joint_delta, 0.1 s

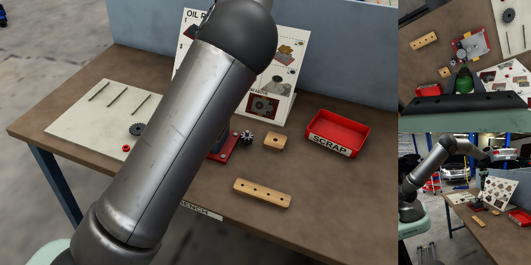R joints 26 44 50 77 -33 75 42, 635 28 249, 0 0 -100, 30 95 0, 33. Torso joints 588. Camera -47 -217 741, 64 31 -70, 43 -90 -1

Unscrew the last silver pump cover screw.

R470482443497542486755467
